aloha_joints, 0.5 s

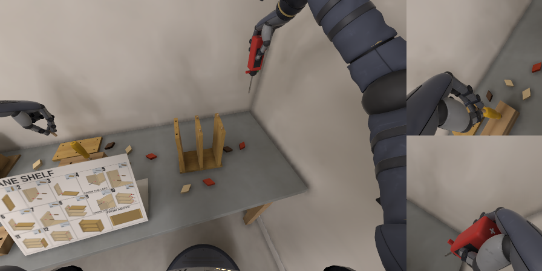R joints 101 28 -65 59 72 -85 15, 702 -198 483, 0 0 -100, 97 25 0, 34, tips 25 29 122, 23 79 125, 4 78 125, -12 65 120, -27 73 109. L joints 113 92 -102 95 97 -65 -12, 481 526 321, 0 1 -100, -97 23 0, 0, tips 15 -38 124, 24 -53 126, 6 -53 125, -10 -40 64, -21 -39 58. Torso joints 778. Base. Head 0 47. Camera 131 0 669, 68 0 -73, 0 -100 0
[1.975, 1.610, -1.781, 1.652, 1.686, -1.132, -0.206, 0.00, 0.015, -0.038, 0.124, 0.024, -0.053, 0.126, 0.006, -0.053, 0.125, -0.010, -0.040, 0.064, -0.021, -0.039, 0.058, 1.758, 0.482, -1.135, 1.029, 1.261, -1.478, 0.259, 0.36, 0.025, 0.029, 0.122, 0.023, 0.079, 0.125, 0.004, 0.078, 0.125, -0.012, 0.065, 0.120, -0.027, 0.073, 0.109, 0.778, 0.000, 0.000, 0.000, 0.000, 0.821]

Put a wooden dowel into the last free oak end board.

[2.040, 1.434, -1.861, 1.831, 1.586, -1.083, 0.142, 0.00, 0.015, -0.039, 0.124, 0.024, -0.051, 0.126, 0.006, -0.052, 0.125, -0.010, -0.040, 0.064, -0.021, -0.039, 0.058, 1.757, 0.485, -1.134, 1.035, 1.261, -1.477, 0.262, 0.20, 0.026, 0.075, 0.094, 0.020, 0.042, 0.114, 0.005, 0.066, 0.122, -0.012, 0.065, 0.120, -0.027, 0.073, 0.109, 0.780, 0.000, 0.000, 0.000, -0.001, 0.821]
